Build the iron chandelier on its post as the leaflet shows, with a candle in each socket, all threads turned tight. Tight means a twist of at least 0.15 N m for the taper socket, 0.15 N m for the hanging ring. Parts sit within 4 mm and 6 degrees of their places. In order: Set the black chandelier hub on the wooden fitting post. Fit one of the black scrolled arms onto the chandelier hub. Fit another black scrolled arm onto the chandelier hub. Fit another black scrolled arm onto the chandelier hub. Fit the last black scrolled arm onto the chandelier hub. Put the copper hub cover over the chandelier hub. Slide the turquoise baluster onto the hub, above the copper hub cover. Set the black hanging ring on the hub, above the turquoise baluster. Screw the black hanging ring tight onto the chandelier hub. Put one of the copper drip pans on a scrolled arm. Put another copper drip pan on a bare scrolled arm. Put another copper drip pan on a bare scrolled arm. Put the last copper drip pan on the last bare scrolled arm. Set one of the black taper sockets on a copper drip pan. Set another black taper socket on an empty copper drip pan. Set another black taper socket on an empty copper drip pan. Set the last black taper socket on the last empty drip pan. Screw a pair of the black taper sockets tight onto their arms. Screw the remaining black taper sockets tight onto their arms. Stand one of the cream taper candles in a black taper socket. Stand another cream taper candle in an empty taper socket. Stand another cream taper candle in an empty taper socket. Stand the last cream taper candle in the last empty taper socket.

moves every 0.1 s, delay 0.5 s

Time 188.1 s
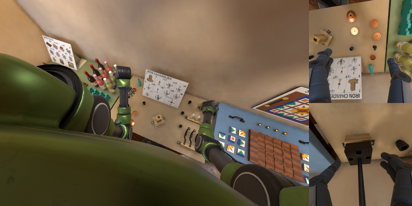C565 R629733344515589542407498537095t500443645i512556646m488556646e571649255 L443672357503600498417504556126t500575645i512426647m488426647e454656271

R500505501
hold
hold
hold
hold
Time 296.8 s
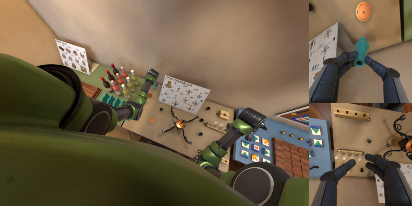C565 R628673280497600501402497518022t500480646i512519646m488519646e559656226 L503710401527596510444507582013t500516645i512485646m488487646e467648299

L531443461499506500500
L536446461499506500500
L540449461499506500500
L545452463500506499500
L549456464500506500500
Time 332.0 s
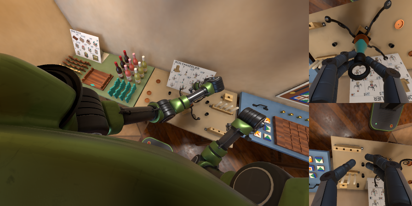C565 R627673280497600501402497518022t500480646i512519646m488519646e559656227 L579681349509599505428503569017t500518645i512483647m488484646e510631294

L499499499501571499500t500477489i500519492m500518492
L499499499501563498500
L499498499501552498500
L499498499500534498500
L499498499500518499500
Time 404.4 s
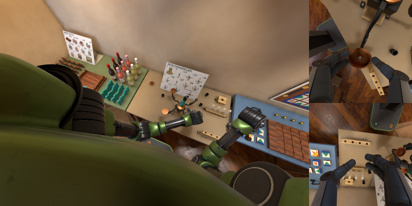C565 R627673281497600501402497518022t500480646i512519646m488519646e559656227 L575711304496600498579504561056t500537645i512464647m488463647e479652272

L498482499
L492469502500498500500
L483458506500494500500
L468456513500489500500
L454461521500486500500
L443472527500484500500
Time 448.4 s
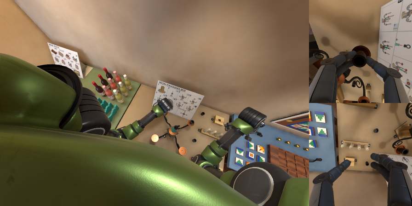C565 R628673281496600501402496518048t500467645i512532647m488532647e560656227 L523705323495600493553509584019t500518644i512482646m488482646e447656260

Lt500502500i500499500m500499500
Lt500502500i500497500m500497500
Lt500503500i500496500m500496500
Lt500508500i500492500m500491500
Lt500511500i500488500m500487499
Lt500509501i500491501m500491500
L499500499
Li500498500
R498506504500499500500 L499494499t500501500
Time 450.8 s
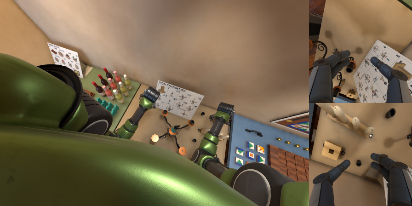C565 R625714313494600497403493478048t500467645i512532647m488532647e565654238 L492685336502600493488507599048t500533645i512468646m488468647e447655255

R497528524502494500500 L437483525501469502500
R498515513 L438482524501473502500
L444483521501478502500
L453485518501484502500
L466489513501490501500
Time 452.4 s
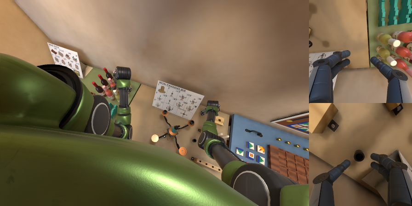C565 R623739334493600497411492454048t500467645i512532647m488532647e574647257 L443673356503600498417504556048t500533645i512468646m488468647e454656270

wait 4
R500507500
R501514500500499500500
R501519500
R501521499
R500519500
R500517499
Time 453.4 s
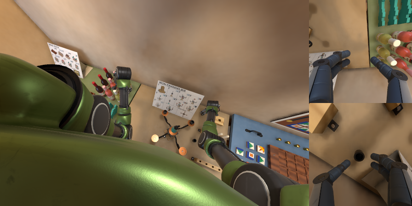C565 R623740334493600497411492455048t500467645i512532647m488532647e575647258 L443673356503600498417504556048t500533645i512468646m488468647e454656270

R500510499
hold
hold
hold
hold
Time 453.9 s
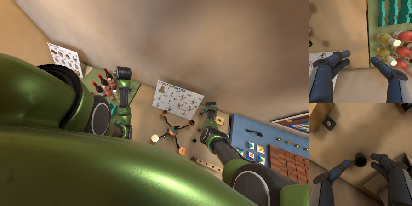C565 R624748334493600496412492454048t500467645i512532647m488532647e578643264 L443673356503600498417504556048t500533645i512468646m488468647e454656270

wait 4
Rt500505501i500495500m500495500
hold
Rt500505500i500495500m500495500
Rt500506500i500495500m500494500
Rt500506500i500495500m500494500
Rt500506500i500495500m500494500
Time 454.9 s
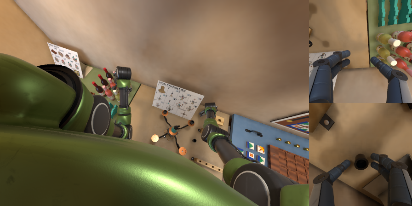C565 R624750334493600497412492454046t500468645i512531647m488531647e579642265 L443673356503600498417504556048t500533645i512468646m488468647e454656270

Rt500506500i500495500m500494500
Rt500506500i500495500m500494500
Rt500501500i500495500m500494500
Ri500495500m500499500
Rt500506498i500496499m500495498
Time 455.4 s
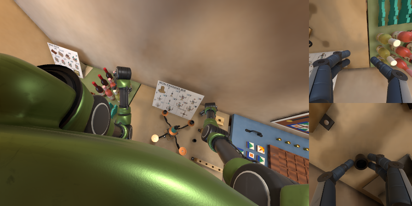C565 R624750334493600497412492454029t500477646i512523647m488522647e579643265 L443673356503600498417504556048t500533645i512468646m488468647e454656270

Rt500517494i500491497m500489496
Rt500524490i500486494m500483493
Rt500519492i500489495m500486495
Rt500517493i500488495
Rm500485495
R500493498
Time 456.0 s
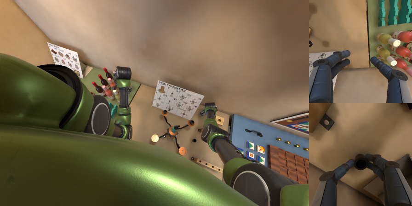C565 R624750334493600497412492454023t500479646i512519647m488519647e579643265 L443673356503600498417504556048t500533645i512468646m488468647e454656270

R499482498
R496467496500497499500t500518493i500486495m500484494
R490452494500493500500m500483494
R482444489500489500500t500519492i500485494m500482493
R473440486500486500500t500521491i500483494m500481493
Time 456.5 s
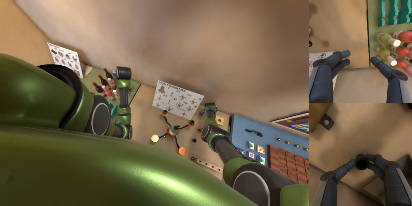C565 R624750334493600497412492454021t500481645i512519646m488519647e578643265 L443673356503600498417504556048t500533645i512468646m488468647e454656270

R466441485500483500500t500522490i500482493m500480492
R461442485500482501500
R457445486500481501500
R454447488499480501500
R451449490499480501500
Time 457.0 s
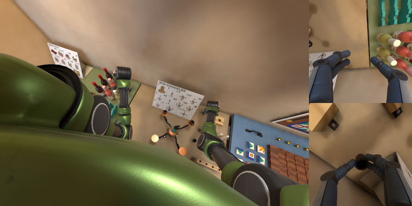C565 R620734332494600496415493447020t500482645i512519646m488519647e570651250 L443673356503600498417504556048t500533645i512468646m488468647e454656270

R450450493499480501500
R448452496500481501500
R446454500500482500500
R445457505500484501500
R446461510499486501500
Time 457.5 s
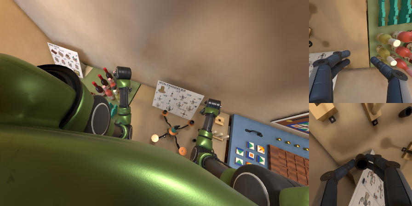C565 R604711327495600495432493427020t500482645i512519646m488519647e561655236 L443673356503600498417504556048t500533645i512468646m488468647e454656270

R451467514499488501500
R459474516500491501500
R471483513500494501500
R483490507
hold
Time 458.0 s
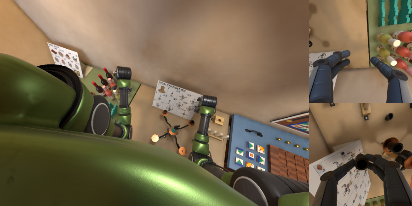C565 R583692327497600494452493412020t500482645i512519646m488519647e558655233 L443673356503600498417504556048t500533645i512468646m488468647e454656271

R498498500
hold
hold
hold
hold
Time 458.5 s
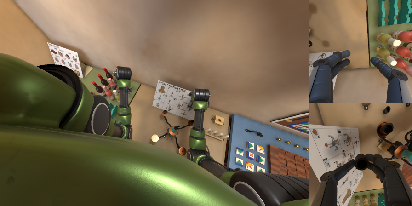C565 R569684331497600493462492408020t500482645i512519646m488519647e557655237 L443673356503600498417504556048t500533645i512468646m488468647e454656270

hold
R501500499
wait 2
R500499499 B498498500
B493493500
B487485500
B480477500
B473470500
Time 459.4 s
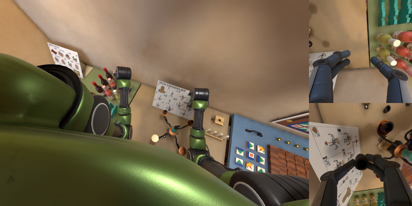C565 R569684332497600493462492408020t500482645i512519646m488519647e557655238 L443673356503600498417504556048t500533645i512468646m488468647e454656270

B466464500
B462459499
Rt500521491m500479491 B459455499
B457452500
B455451500
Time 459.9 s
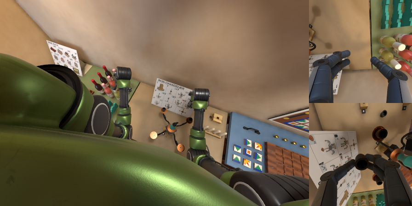C566 R570684330497600492462492408020t500482645i512519646m488519647e558655235 L444673355503600498417504556048t500533645i512468646m488468647e455656268

B455451500
B456452500
B459455500
B462459499
B467464499
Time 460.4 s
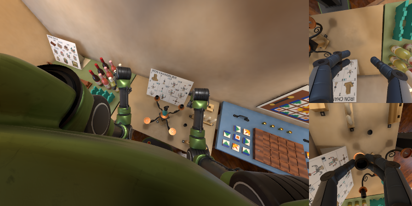C565 R569684332497600493462492408020t500482645i512518646m488519647e557655238 L443673356503600498417504556048t500533645i512468646m488468647e454656270

B472470500
B479477500
B486484500
B493492500
hold
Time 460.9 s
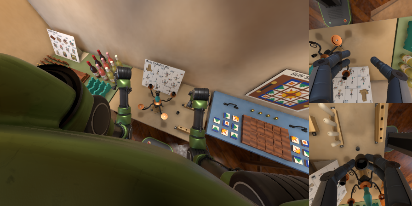C565 R569684333496600493462492408020t500482645i512518646m488519647e557655239 L443672357503600498417503556048t500533645i512468646m488468647e453656272

hold
hold
hold
hold
hold
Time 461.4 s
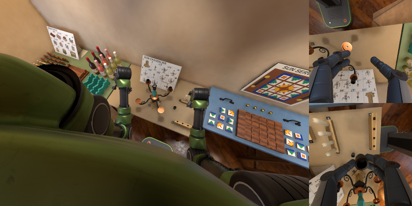C565 R569684333496600493462492408020t500482645i512518646m488519647e557655239 L443673357503600498417503556048t500533645i512468646m488468647e453656272

hold
hold
hold
hold
hold
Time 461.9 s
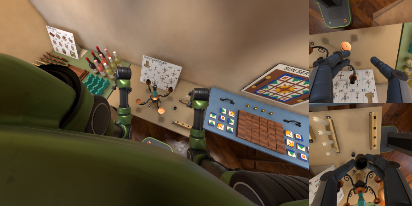C565 R569684332497600493462492408020t500482645i512518646m488519647e557655238 L443673356503600498417504556048t500533645i512468646m488468647e454656270

hold
R498499498
R487502498
R473506497
R456510497
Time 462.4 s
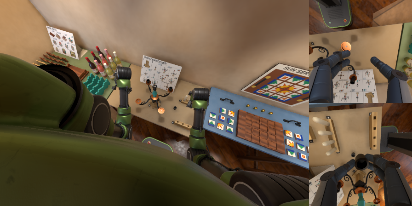C565 R569684332497600493462492408020t500482645i512518646m488519647e557655237 L443673356503600498417504556048t500533645i512468646m488468647e454656270

R444512496
R437514495
R434515495
R433515495
R433515495
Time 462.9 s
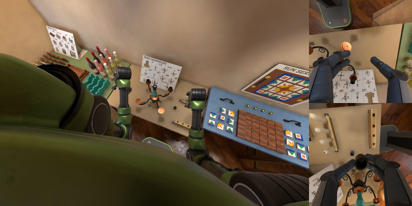C565 R562686331497600493462492408020t500482645i512518646m488519647e556655237 L443673356503600498417504556048t500533645i512468646m488468647e454656270

R435514495
R438514495
R446512495
R457509496
R473505497
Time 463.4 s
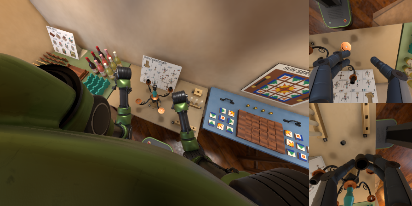C565 R535692330497600493462492408020t500482645i512518646m488519647e552655237 L443673356503600498417504556048t500533645i512468646m488468647e454656270

hold
hold
hold
hold
hold
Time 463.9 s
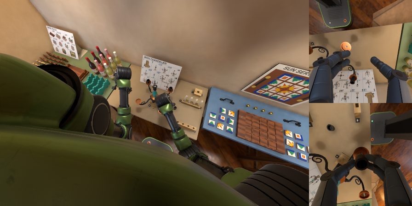C565 R515697329497600493462492408020t500482645i512518646m488519647e548654240 L444673356503600498417504556048t500533645i512468646m488468647e454656270

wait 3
R504508498
R507516497499500500500
R507519497
R504516497
R502513498
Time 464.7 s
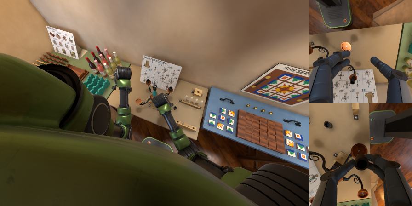C565 R514697329497600493462492408020t500482645i512518646m488519647e547654240 L443673356503600498417504556048t500533645i512468646m488468647e454656270

R501510498t500520492i500482492
R500507498
hold
hold
hold
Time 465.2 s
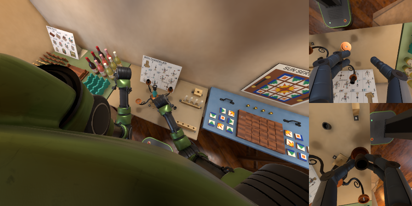C565 R515703328496600492462491408020t500482645i512518646m488519647e548654239 L443673356503600498417504556048t500533645i512468646m488468647e454656270

R501500499500513500500
R501500499500528500500
R501500498500545500500
R501500498500556500500
R501499498500556500500
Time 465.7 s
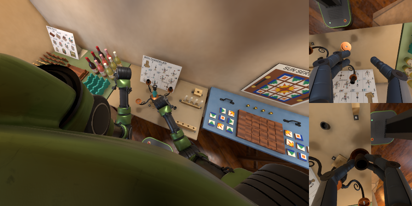C565 R515705328497600492462491408020t500481645i512518646m488519646e548654239 L443673356503600498417504556048t500533645i512468646m488468647e454656271

R501499498500549499500
R501499498499533499500
hold
R501499499499507500500
hold
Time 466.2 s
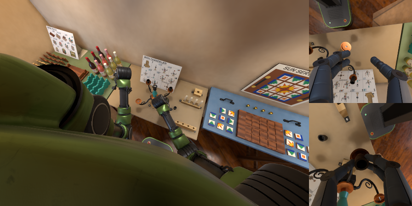C565 R515706328492600495423491437020t500481645i512518646m488518646e545653244 L443673356503600498417504556048t500533645i512468646m488468647e454656270

hold
hold
Rt500511496i500491497m500489496
Rt500501500i500499500m500499500
Rt500498500i500501500m500501500
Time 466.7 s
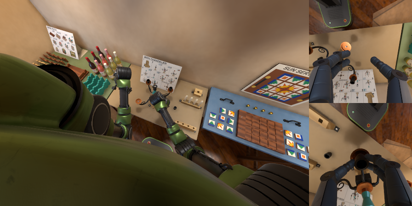C565 R516705328492600497405491469020t500481645i512518646m488518646e544652247 L443673356503600498417504556048t500533645i512468646m488468647e454656270

Rt500497500i500503500m500502500
Rt500497500i500503500m500503500
Rt500492500i500508500m500508500
Rt500489500i500513500m500513500
Ri500509500m500510500
Rm500505500
hold
R500494498
R500484498
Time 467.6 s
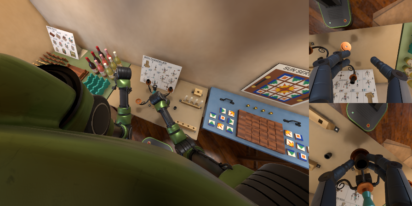C565 R516705328492600497405491470033t500474645i512524646m488525647e543652247 L443673356503600498417504556048t500533645i512468646m488468647e454656270

R505473499500501500500
R513466500500503500500
R528472502500505500500
R544486504500506500500
R557503506500508500500
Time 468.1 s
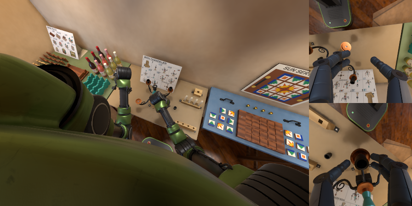C565 R516705328492600497405491470048t500467645i512532646m488532647e543652247 L443673356503600498417504556048t500533645i512468646m488468647e454656270

R563515507500508499500
R563523508500509499500
R562527508501509499500
R561530508501509499500
R560532507501508499500
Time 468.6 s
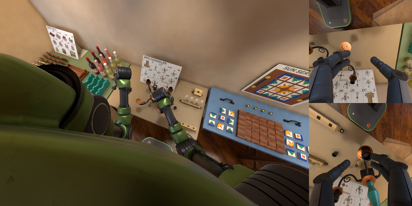C565 R525695329491600497404491475048t500467645i512532646m488532647e547652247 L444673356503600498417504556048t500533645i512468646m488468647e455656270

R558534507501508499500
R557536506501508499500
R555539506501508499500
R553543505500507499500
R549546503500507499500
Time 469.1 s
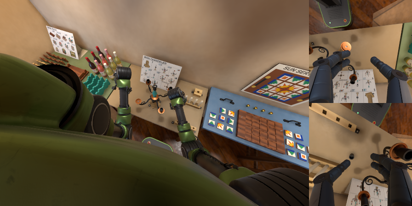C565 R550705333491600498401491487048t500467645i512532646m488532647e553653246 L443673356503600498417504556048t500533645i512468646m488468647e454656270

R544549501501506499500
R536547499501505499500
R526542498
R517531498
R509518497
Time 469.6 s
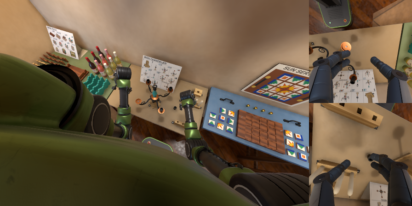C565 R573721336492600499400492498048t500467645i512532646m488532647e558651251 L443673356503600498417504556048t500533645i512468646m488468647e454656270

hold
hold
hold
hold
B500501500
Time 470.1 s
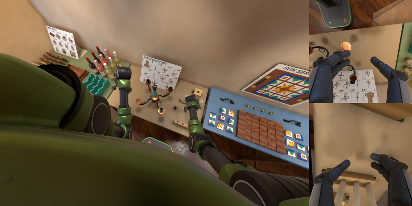C565 R585738336492600500400492503048t500467645i512532646m488532647e561649257 L443673356503600498417504556048t500533645i512468646m488468647e454656270

B500508500
B500520500
B500534500
B501544500
B501550500
